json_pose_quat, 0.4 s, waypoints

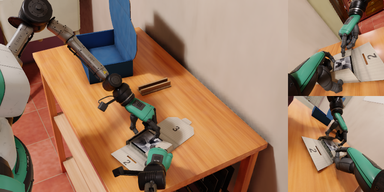R 498 59 5, 16 33 -93, 42 83 37, 0, tips 33 78 94, 30 110 122, 5 40 64, -10 38 59, -22 37 54. L 506 185 33, 14 -12 -98, -72 67 -19, 42, tips 15 -7 117, 15 -85 118, 6 -44 74, -10 -40 66, -22 -39 60. Camera 238 -678 924, 23 75 -62, 96 -28 0
{"right": {"position": [0.498, 0.059, 0.005], "rotation": [0.042, 0.228, 0.956, 0.182], "gripper": 0.000, "thumb": [0.033, 0.078, 0.094], "index": [0.030, 0.110, 0.122], "middle": [0.005, 0.040, 0.064], "ring": [-0.010, 0.038, 0.059], "little": [-0.022, 0.037, 0.054]}, "left": {"position": [0.506, 0.185, 0.033], "rotation": [0.039, -0.395, 0.914, -0.085], "gripper": 0.042, "thumb": [0.015, -0.007, 0.117], "index": [0.015, -0.085, 0.118], "middle": [0.006, -0.044, 0.074], "ring": [-0.010, -0.040, 0.066], "little": [-0.022, -0.039, 0.060]}}

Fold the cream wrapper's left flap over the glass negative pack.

{"right": {"position": [0.499, 0.056, -0.002], "rotation": [0.039, 0.226, 0.959, 0.167], "index": [0.030, 0.101, 0.124], "ring": [-0.010, 0.038, 0.058]}, "left": {"position": [0.508, 0.181, 0.027], "rotation": [0.037, -0.403, 0.910, -0.093], "gripper": 0.039, "thumb": [0.018, -0.011, 0.117], "ring": [-0.010, -0.040, 0.067], "little": [-0.021, -0.039, 0.060]}}
